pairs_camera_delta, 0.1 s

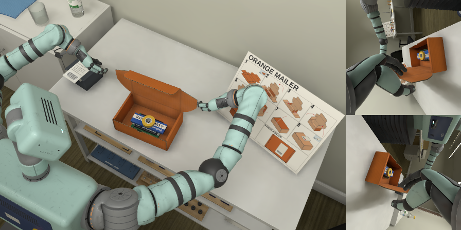R 130 -45 1262, -28 -16 95, -92 32 -22, 37, tips 13 15 104, 18 64 106, 3 64 106. L -279 -188 1339, 62 18 76, -48 -69 55, 36, tips 13 -15 104, 18 -63 105, 3 -64 105. Base. Camera 1989, 0 -55 -84

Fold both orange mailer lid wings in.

R: position x=+1 y=+0 z=+0 rotation rx=+0.1 ry=-0.1 rz=+0.0 grip=+1 thumb thumb_x=+0 thumb_y=+0 thumb_z=+0 index index_x=+0 index_y=+0 index_z=-1 middle middle_x=+0 middle_y=+0 middle_z=-1 | L: position x=+5 y=-12 z=+24 rotation rx=+5.1 ry=+6.0 rz=+8.8 grip=+1 thumb thumb_x=+0 thumb_y=+0 thumb_z=+0 index index_x=+0 index_y=+0 index_z=+0 middle middle_x=+0 middle_y=+0 middle_z=+0 | base forward=+0 left=+0 turn_left=+0.0
